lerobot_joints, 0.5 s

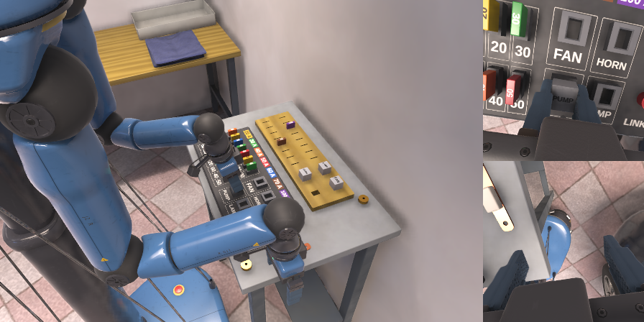R joints 14 -10 117 0 -107 -14, 360 -284 68, 0 0 -100, 0 -100 0, 94. L joints -38 -9 116 -8 -96 36, 358 35 69, 22 0 -97, 0 -100 0, 28. Torso joints 790. Base. Camera 188 -635 806, 20 70 -69, 94 -34 -7
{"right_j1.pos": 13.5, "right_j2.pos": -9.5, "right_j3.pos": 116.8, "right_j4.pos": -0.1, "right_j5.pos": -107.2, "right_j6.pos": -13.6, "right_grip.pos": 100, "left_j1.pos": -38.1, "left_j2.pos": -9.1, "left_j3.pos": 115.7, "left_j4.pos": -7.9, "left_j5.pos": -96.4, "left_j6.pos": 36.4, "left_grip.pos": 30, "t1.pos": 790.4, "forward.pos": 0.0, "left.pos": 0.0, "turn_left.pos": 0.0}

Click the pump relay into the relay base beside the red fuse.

{"right_j1.pos": 13.5, "right_j2.pos": -9.1, "right_j3.pos": 116.5, "right_j4.pos": -0.1, "right_j5.pos": -107.6, "right_j6.pos": -13.6, "right_grip.pos": 100, "left_j1.pos": -37.5, "left_j2.pos": -9.0, "left_j3.pos": 113.3, "left_j4.pos": -7.2, "left_j5.pos": -94.8, "left_j6.pos": 36.2, "left_grip.pos": 0, "t1.pos": 788.8, "forward.pos": 0.0, "left.pos": -0.1, "turn_left.pos": 0.0}
